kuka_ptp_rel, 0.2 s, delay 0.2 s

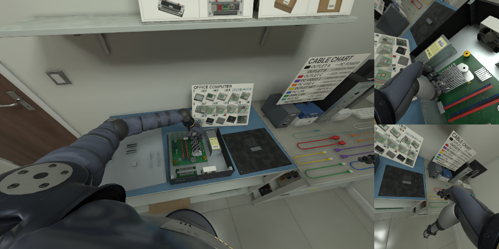R joints 82 101 -73 129 -101 64 -149, 410 -409 374, 0 0 -100, 100 0 0, 96, tips 15 -12 123, 21 106 124, 4 106 125, -13 107 122, -28 104 102. L joints 51 34 -72 78 70 -54 -22, 553 145 63, -9 17 -98, -49 85 19, 10, tips 26 -34 124, 24 -65 126, 5 -55 123, -9 -41 57, -22 -41 52. Torso joints 819. Base. Camera 123 29 727, 60 24 -76, 37 -93 0

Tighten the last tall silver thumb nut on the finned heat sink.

R: PTP_REL {A1 -0.01, A2 -0.22, A3 0.04, A4 -0.02, A5 -0.12, A6 0.15, A7 0.18}
L: PTP_REL {A1 0.48, A2 0.33, A3 0.25, A4 0.70, A5 0.23, A6 -0.75, A7 0.32}
L: GRIP(19.4)
L: SET_index({index_x 0.0, index_y 1.2, index_z 0.0})
L: SET_middle({middle_x 0.0, middle_y -1.3, middle_z 0.0})
SET_base({forward 0.0, left 0.0, turn_left -0.05})
